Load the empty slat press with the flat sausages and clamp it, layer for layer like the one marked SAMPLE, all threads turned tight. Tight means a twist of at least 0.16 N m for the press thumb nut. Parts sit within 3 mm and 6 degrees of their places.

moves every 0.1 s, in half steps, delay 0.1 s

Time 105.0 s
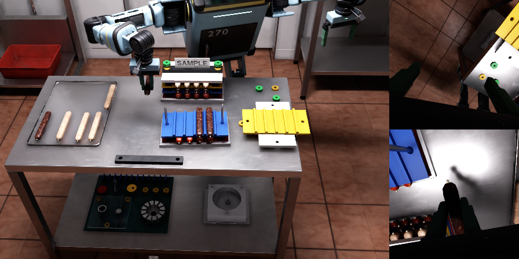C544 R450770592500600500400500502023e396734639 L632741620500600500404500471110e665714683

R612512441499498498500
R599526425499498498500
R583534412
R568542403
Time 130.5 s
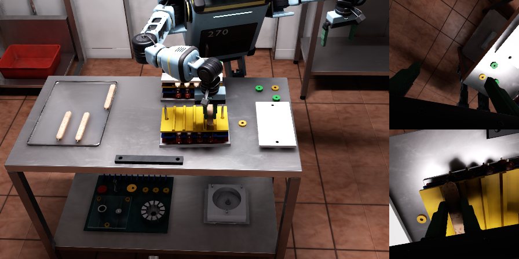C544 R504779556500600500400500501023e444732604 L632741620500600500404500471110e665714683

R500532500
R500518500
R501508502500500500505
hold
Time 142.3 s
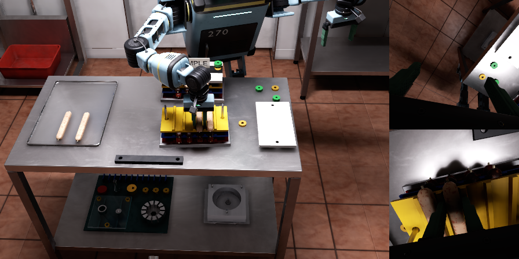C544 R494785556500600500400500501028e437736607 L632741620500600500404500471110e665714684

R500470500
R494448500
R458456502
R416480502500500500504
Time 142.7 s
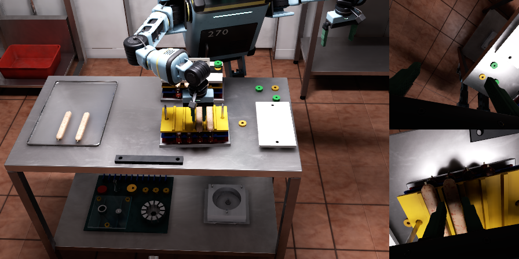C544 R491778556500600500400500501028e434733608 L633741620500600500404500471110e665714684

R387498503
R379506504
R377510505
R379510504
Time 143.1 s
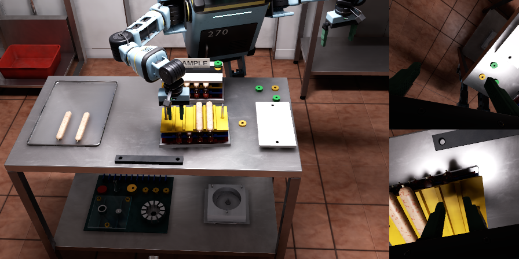C544 R465778556500600500400500501032e418734617 L632741620500600500404500471110e665714683

R379512504500502500500
R377512505e444498549
R377514505
R377514507
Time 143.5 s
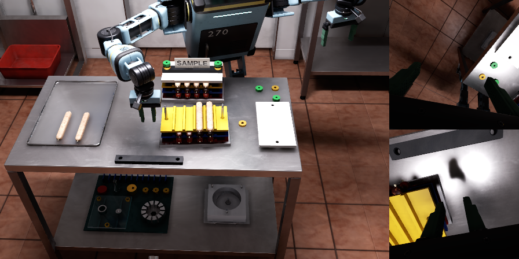C544 R439781558501600500400501502032e406734627 L632741620500600500404500471110e665714684

R377516507501502502500
R379514506
R379516506
R380518508500502500500
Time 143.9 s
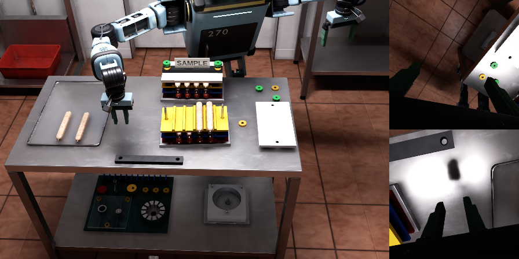C544 R412784559500600500400500502032e399735635 L632741620500600500404500471110e665714684

R380524512500504500500
R381526514498506501500
R383526515
R389526515
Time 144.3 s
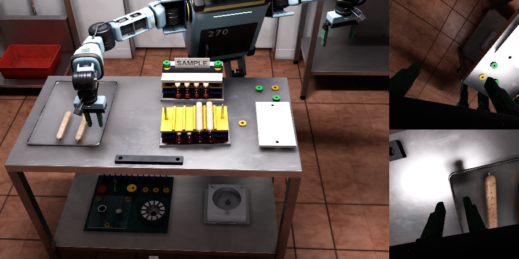C544 R386790562501600500400501506032e397737638 L632741620500600500404500471110e665714684

R408524514
R435520511
R468512507
R491504504501502502500
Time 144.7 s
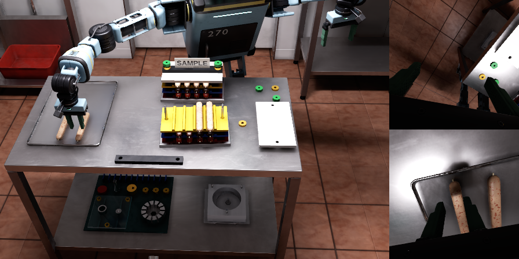C544 R372794565501600500400501506032e397738637 L632741620500600500404500471110e665714684

R500500500
hold
R502502499
R503518507
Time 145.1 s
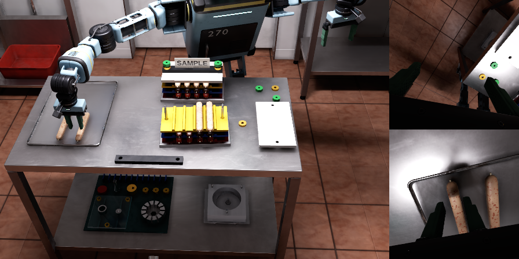C544 R372794565500600500400500506032e397738637 L632741620500600500404500471110e665714684

R502536514
R500542515
R502540510499500498497
R502534506
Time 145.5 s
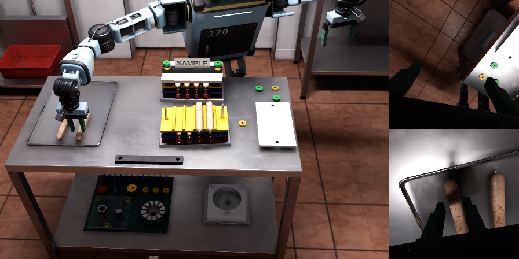C544 R372802567500600500400500506029e395740640 L632741620500600500404500471110e665714684

R501528502500500500497
R500518500
R500508500500500500497
hold
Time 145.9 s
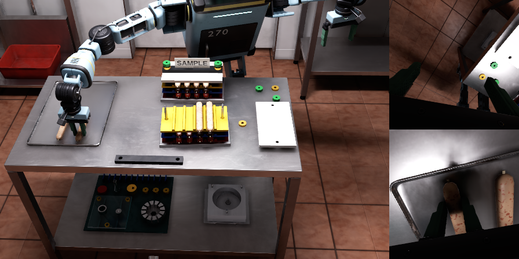C544 R372806567500600500400500507024e396741640 L632741620500600500404500471110e665714684

R500502500500500500497
R500502500
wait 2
R500498500
R500478500
R506456500e494478507
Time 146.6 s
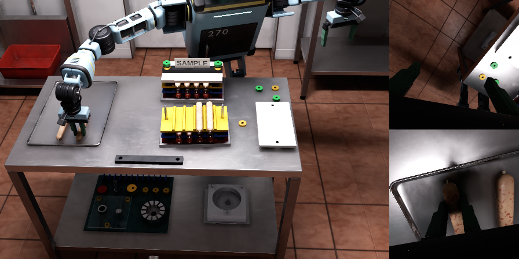C544 R372806568500600500400500506023e395741641 L632741620500600500404500471110e665714684

R535440496
R569436495
R594434492
R605436492
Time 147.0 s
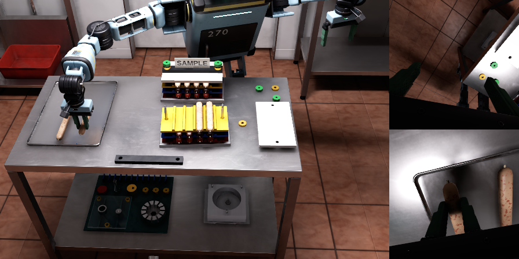C544 R382793567500600500400500506023e393736643 L632741620500600500404500471110e665714683

R611438491
R613442491502498499500
R615442490
R614444488
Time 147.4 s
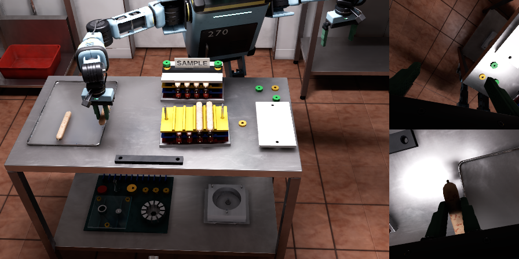C544 R406780565500600500400500506023e396734640 L632741620500600500404500471110e665714683

R614446488
R614448488500498500500e533480459
R617450489e539476454
R618454487500498500500e548478448
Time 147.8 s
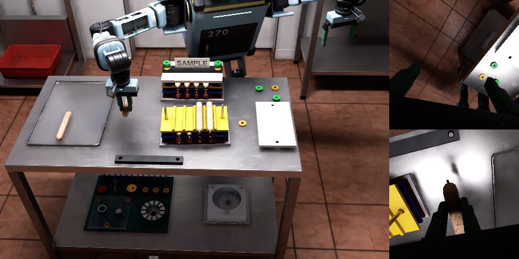C544 R431768562499600500400499505023e403730630 L632741620500600500404500471110e665714683

R619462484501496497500
R619472484500494500500
R621496485500496500500
R619522486500496500500
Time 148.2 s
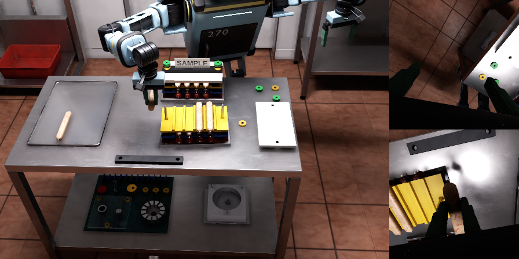C544 R457761559499600500400499502023e416728618 L632741620500600500404500471110e665714683

R611548485
R600564485
R573562489
R547548494
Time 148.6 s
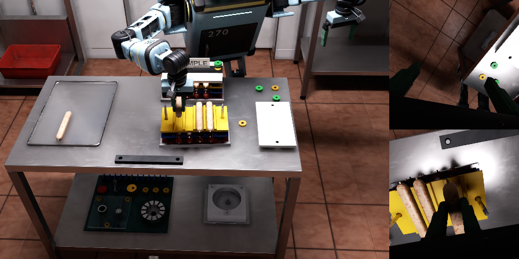C544 R480772556499600500400499501023e429732610 L632741620500600500404500471110e665714683

R523528497
hold
hold
hold
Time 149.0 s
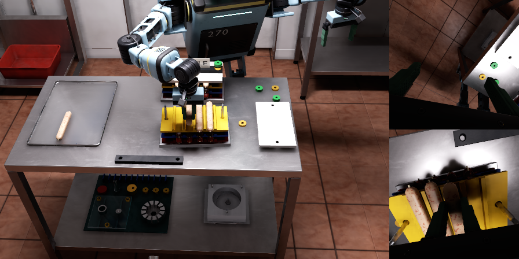C544 R484777556500600500400500501023e430734609 L632741620500600500404500471110e665714683

hold
R498518501
R498536501
R498542501e496512502
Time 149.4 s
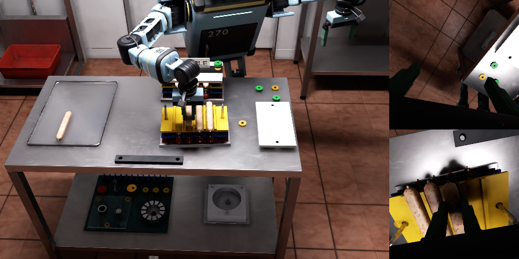C544 R484781556499600500400499501023e430735610 L632741620500600500404500471110e665714683

R500534500e498508501
R501518502
R501506502499500498505
hold
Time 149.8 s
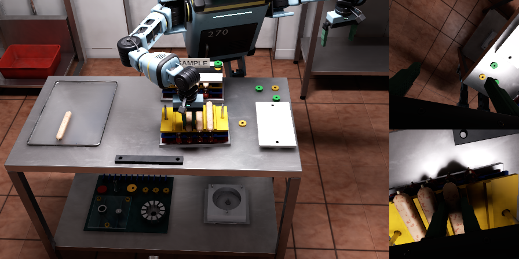C544 R484785556500600500400500501028e429737610 L632741620500600500404500471110e665714683

hold
hold
R500496500
R500472500
R494448500
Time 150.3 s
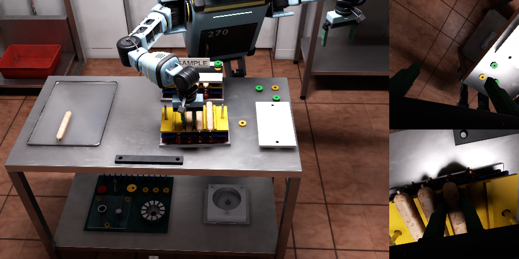C544 R484784556500600500400500501028e429736610 L632741620500600500404500471110e665714683

R458454502
R415480504503502501504
R388496507
R381504510500500500500
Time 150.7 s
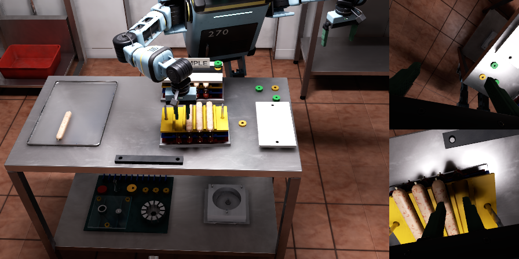C544 R475777556500600500400500501032e424733613 L633741620500600500404500471110e665714683

R378508513
R379510515
R379512515
R379514515e448498553
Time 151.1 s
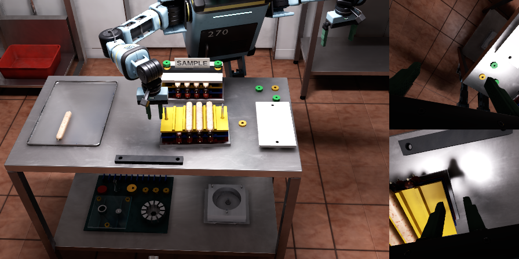C544 R446778559500600500400500501032e406735627 L632741620500600500404500471110e665714684

R378514518500502500500e453496554
R379514521
R381516525
R382518529500502500500
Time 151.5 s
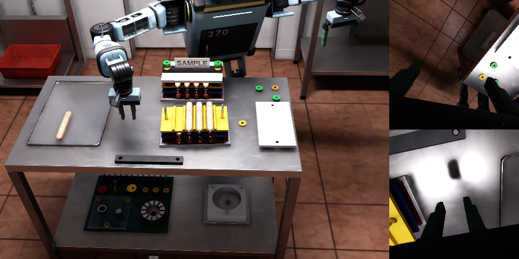C544 R423781563500600500400500502032e398735636 L632741620500600500404500471110e665714684

R384518534
R387520542501502502500
R390522549501504502500
R392522553500504500500
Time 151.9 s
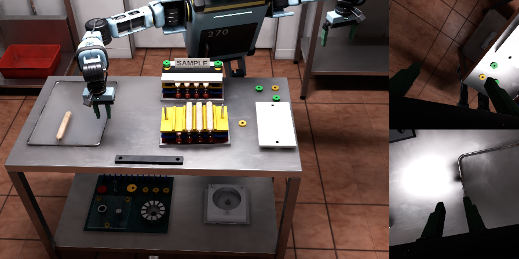C544 R394786571500600500400500504032e390736650 L632741620500600500404500471110e665714684

R389522552
R387520546500502500500
R390520543
R394520541
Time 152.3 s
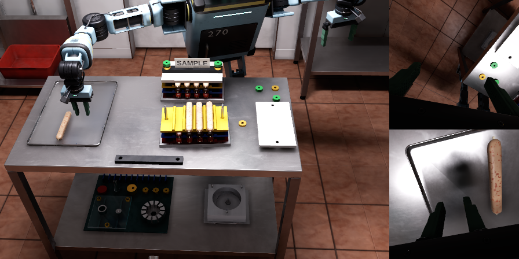C544 R370791582501600500400501506032e387735658 L632741620500600500404500471110e665714684

R416516537
R440512529
R468506517
hold
